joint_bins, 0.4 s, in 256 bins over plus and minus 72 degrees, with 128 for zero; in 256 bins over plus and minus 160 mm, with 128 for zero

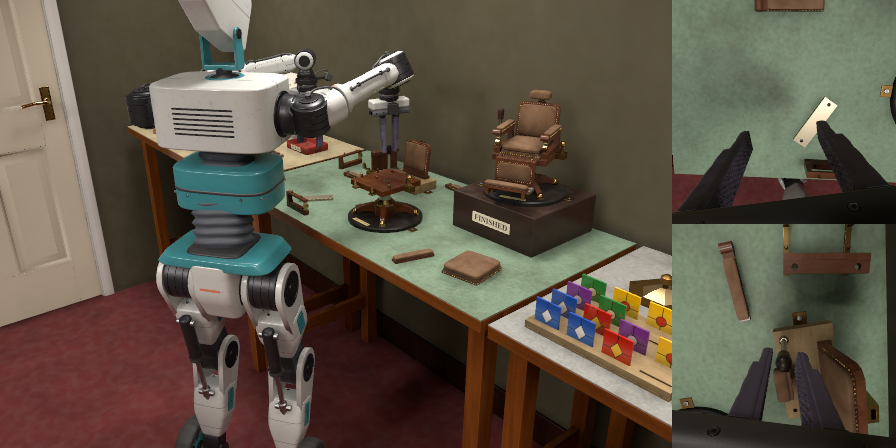R joints 107 32 -122 60 -66 78 164, 595 -305 124, 0 0 -100, 60 -80 0, 27. L joints 91 -4 -78 72 87 -102 51, 452 -78 177, 0 0 -100, -42 -91 0, 76. Torso joints 393. Base. Camera -1421 -805 753, 87 30 -40, 31 -95 -4

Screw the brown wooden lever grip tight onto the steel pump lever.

127 129 130 128 126 129 107 64 128 128 128 128 128 128 128 152 128 128 128 128
